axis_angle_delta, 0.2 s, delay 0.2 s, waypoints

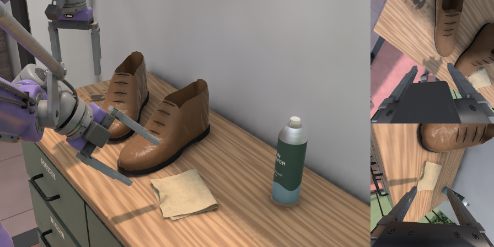R 329 -268 108, 35 -62 -70, 54 -47 70, 80. L 569 -71 182, 0 0 -100, 0 -100 0, 80. Camera -415 -467 608, 87 13 -48, 15 -99 1

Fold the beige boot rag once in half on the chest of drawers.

done
